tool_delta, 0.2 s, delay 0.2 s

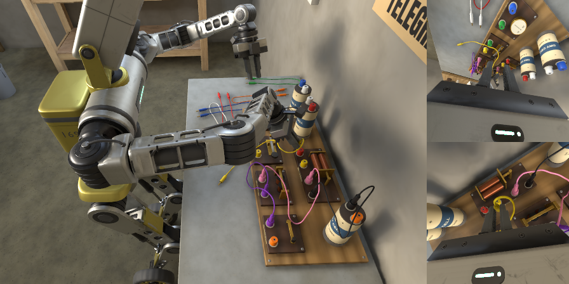R 269 699 602, 59 78 -18, -30 1 -95, 10. L 140 590 839, 19 87 -46, 93 -1 37, 24. Base. Camera 845, -1 75 66, 100 2 0

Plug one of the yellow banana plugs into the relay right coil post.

R506491555499503501490 L500500500500500500500
